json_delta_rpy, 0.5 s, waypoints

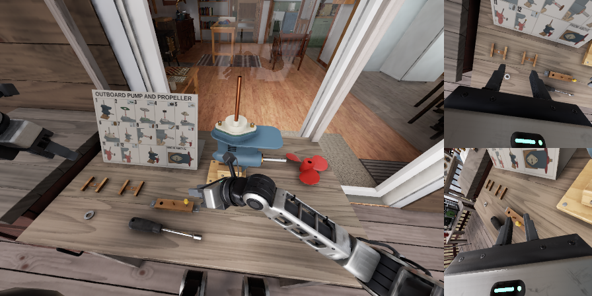R 344 105 99, 27 79 -56, 69 -56 -46, 24. L 338 440 233, 34 0 -94, 0 -100 0, 52. Base. Head 5 45. Camera 121 7 510, 71 6 -71, 9 -100 0

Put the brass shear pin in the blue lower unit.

{"right": {"position": {"x": -19.4, "y": 65.9, "z": -17.6}, "rotation": {"roll": -36.3, "pitch": 2.6, "yaw": 14.6}}, "left": {"position": {"x": -0.1, "y": 0.4, "z": -0.5}, "rotation": {"roll": -0.1, "pitch": 0.0, "yaw": 0.0}}}
